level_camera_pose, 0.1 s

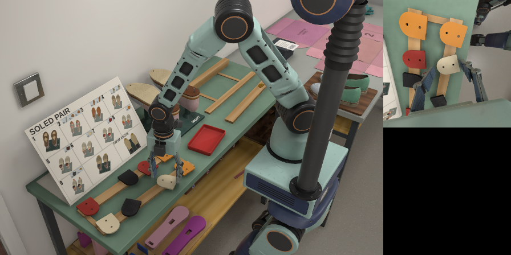R -86 962 948, 0 100 0, 96 0 -28, 76. Base. Camera 1006, 0 62 78, 100 0 0
R478741487500600500596500472076 B500500500

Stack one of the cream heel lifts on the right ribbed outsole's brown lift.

R479741487499600500596501472076
